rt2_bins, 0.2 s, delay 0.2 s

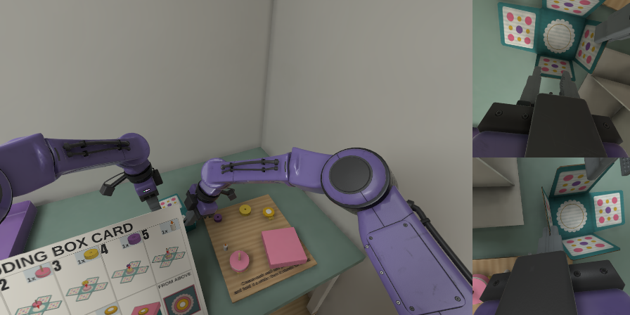R 571 71 76, 1 48 -88, 91 36 21, 1. L 613 172 122, 3 -6 -100, -93 -37 0, 34. Base. Camera 136 -13 641, 79 -12 -60, -15 -99 0

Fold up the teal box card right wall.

0 128 127 130 128 128 128 162 128 128 128 128 128 128 161 128 128 128
